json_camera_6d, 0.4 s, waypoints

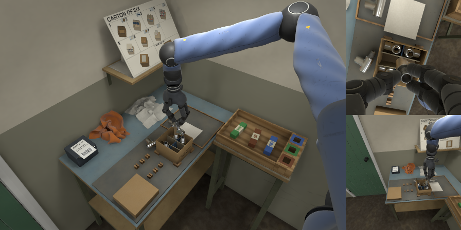R 16 22 1117, 7 76 65, 90 24 -37, 7, tips 0 -14 176, 15 14 178, -15 16 178. Base. Camera 988, 0 -75 -67
{"arm": {"position": [0.016, 0.022, 1.117], "rotation": [0.438, -0.608, 0.662, 0.896, 0.239, -0.374], "gripper": 0.007, "thumb": [0.000, -0.014, 0.176], "index": [0.015, 0.014, 0.178], "middle": [-0.015, 0.016, 0.178]}, "base": [0.000, 0.000, 0.000]}

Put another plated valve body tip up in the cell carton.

{"arm": {"position": [-0.006, 0.074, 1.088], "rotation": [0.286, -0.641, 0.713, 0.955, 0.133, -0.263], "gripper": 0.000, "thumb": [0.000, -0.003, 0.171], "index": [0.015, 0.006, 0.174], "middle": [-0.015, 0.006, 0.174]}, "base": [0.000, 0.000, 0.000]}
